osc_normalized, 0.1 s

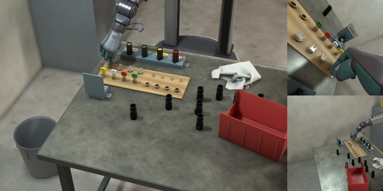R 802 -185 28, -1 -26 -97, 100 -6 0, 0, tips 15 40 122, 18 53 120, 6 36 85, -8 31 75, -17 31 67. Base. Camera 2237 465 1192, -71 -25 -66, -31 95 -3

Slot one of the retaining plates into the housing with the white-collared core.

[-0.057, 0.018, 0.050, -0.001, 0.000, -0.014, 1.00, 0.000, 0.000, 0.000, 0.000, 0.000, 0.000, 0.000, 0.000, 0.000, 0.000, 0.000, 0.000, 0.000, 0.000, 0.000, 0.000, 0.000, 0.000]
